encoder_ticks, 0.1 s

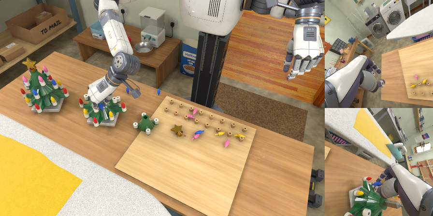R joints 95 19 -113 71 61 -84 79, 681 -197 160, -15 -30 -94, 88 -47 1, 2, tips 15 35 124, 16 60 125, 7 45 63, -10 41 56, -22 41 51. L joints 92 78 -60 123 73 -100 60, 460 380 384, 0 0 -100, -92 -39 0, 11, tips 15 -29 124, 15 -66 125, 6 -44 74, -10 -40 66, -21 -39 60. Torso joints 720. Base. Camera 1127 301 843, -59 -31 -74, -46 89 0
3133,2265,762,2856,2744,1098,2951,2,15,35,124,16,60,125,7,45,63,-10,41,56,-22,41,51,3094,2941,1361,3445,2880,909,2733,11,15,-29,124,15,-66,125,6,-44,74,-10,-40,66,-21,-39,60,720,0,0,2048

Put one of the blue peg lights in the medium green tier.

3148,2315,760,2873,2752,1098,2940,0,17,48,120,18,47,121,6,45,63,-11,43,55,-21,41,51,3092,2941,1359,3445,2878,911,2733,11,15,-28,124,14,-66,126,6,-44,74,-10,-40,65,-21,-39,59,721,0,0,2048
